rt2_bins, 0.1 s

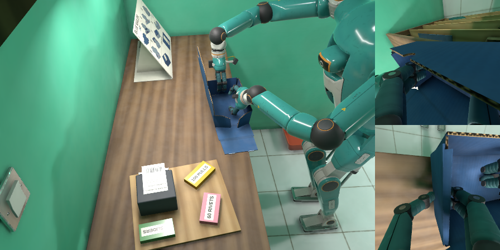R 564 -120 34, -3 23 -97, -11 97 24, 13, tips 0 -12 144, 12 18 146, -12 18 146. L 524 -16 39, 26 -71 -65, 23 70 -67, 43, tips 0 30 145, 12 -30 147, -12 -30 147. Base. Camera 694 1060 907, 2 -73 -68, -100 3 -6

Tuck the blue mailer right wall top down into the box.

0 128 128 128 128 128 128 254 128 128 128 128 128 128 128 128 128 127 128 140 128 128 128 109 128 134 127 128 123 128 128 123 128 128 128 128
